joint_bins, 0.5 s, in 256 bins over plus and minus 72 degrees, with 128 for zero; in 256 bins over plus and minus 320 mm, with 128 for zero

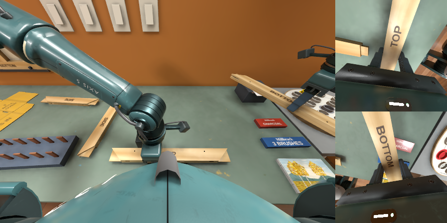R joints 134 81 -119 106 -80 102 -5, 380 -432 959, 1 -1 -100, 49 -87 1, 42. L joints 119 15 -117 132 -79 58 17, 261 39 840, -1 0 -100, -100 1 1, 42. Torso joints 290. Base. Head 0 47. Camera 109 0 1217, 68 0 -73, 0 -100 0

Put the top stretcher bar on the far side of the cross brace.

128 128 128 128 128 128 128 74 127 139 128 100 141 142 88 74 128 128 128 128 128 128
